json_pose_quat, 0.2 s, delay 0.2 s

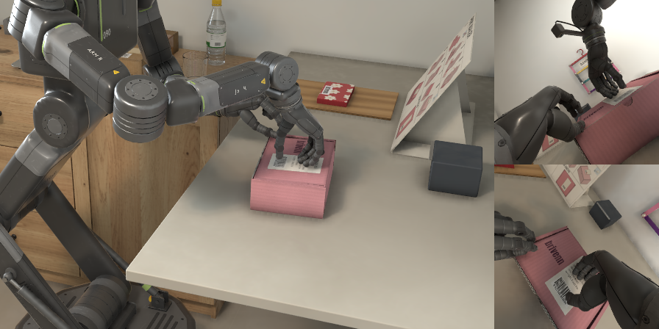R 515 -70 933, -24 -3 -97, 84 50 -22, 35, tips 15 20 124, 21 71 125, 5 67 125, -12 72 121, -27 77 109. L 457 42 934, 81 -13 -57, -57 8 -82, 14, tips 16 -33 124, 24 -62 126, 6 -62 125, -10 -40 66, -21 -39 59. Base. Camera 821 -1547 1680, -24 86 -46, 96 28 4
{"right": {"position": [0.515, -0.070, 0.933], "rotation": [0.098, -0.493, -0.862, 0.072], "gripper": 0.035, "thumb": [0.015, 0.020, 0.124], "index": [0.021, 0.071, 0.125], "middle": [0.005, 0.067, 0.125], "ring": [-0.012, 0.072, 0.121], "little": [-0.027, 0.077, 0.109]}, "left": {"position": [0.457, 0.042, 0.934], "rotation": [0.300, -0.579, 0.671, -0.352], "gripper": 0.014, "thumb": [0.016, -0.033, 0.124], "index": [0.024, -0.062, 0.126], "middle": [0.006, -0.062, 0.125], "ring": [-0.010, -0.040, 0.066], "little": [-0.021, -0.039, 0.059]}, "base": [0.000, 0.000, 0.000]}

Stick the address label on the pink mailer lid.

{"right": {"position": [0.529, -0.092, 0.929], "rotation": [0.100, -0.494, -0.861, 0.074], "gripper": 0.043, "index": [0.021, 0.076, 0.126], "middle": [0.003, 0.079, 0.127], "ring": [-0.012, 0.076, 0.122]}, "left": {"position": [0.458, 0.042, 0.923], "rotation": [0.301, -0.579, 0.671, -0.351], "gripper": 0.035, "thumb": [0.016, -0.012, 0.126], "middle": [0.006, -0.061, 0.125], "ring": [-0.010, -0.040, 0.065], "little": [-0.021, -0.039, 0.058]}}
